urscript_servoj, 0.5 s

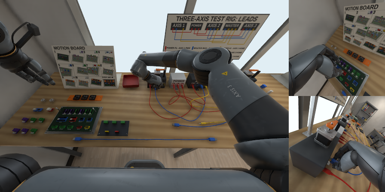R joints 94 20 -105 54 -98 95 -37, 618 -76 52, 13 -6 -99, 1 -100 6, 7, tips 16 35 124, 24 58 124, 6 58 126, -14 43 56. L joints 117 121 -102 117 -95 93 -98, 421 401 284, -1 -25 -97, -41 -88 23, 20, tips 16 -28 124, 25 -65 124, 6 -65 124, -13 -41 66. Torso joints 650. Base. Camera 125 1 558, 62 0 -78, 1 -100 0
servoj([1.6407, 0.3563, -1.8267, 0.9442, -1.7084, 1.6506, -0.6453]) # right
rq_move(237) # right
set_thumb([0.016, 0.035, 0.124]) # right
set_index([0.024, 0.058, 0.124]) # right
set_middle([0.006, 0.058, 0.126]) # right
set_ring([-0.014, 0.043, 0.056]) # right
servoj([2.0418, 2.1129, -1.7737, 2.0461, -1.6538, 1.6269, -1.7021]) # left
rq_move(203) # left
set_thumb([0.016, -0.028, 0.124]) # left
set_index([0.025, -0.065, 0.124]) # left
set_middle([0.006, -0.065, 0.124]) # left
set_ring([-0.013, -0.041, 0.066]) # left
set_torso([0.650])
set_base([0.000, 0.000, 0.0000])

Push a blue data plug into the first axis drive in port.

servoj([1.6361, 0.3522, -1.8284, 0.9307, -1.7113, 1.6459, -0.6516]) # right
rq_move(255) # right
set_thumb([0.020, 0.065, 0.111]) # right
set_index([0.023, 0.045, 0.119]) # right
set_middle([0.006, 0.041, 0.117]) # right
servoj([2.0409, 2.1083, -1.7749, 2.0433, -1.6536, 1.6257, -1.7006]) # left
set_base([0.000, 0.000, -0.0005])
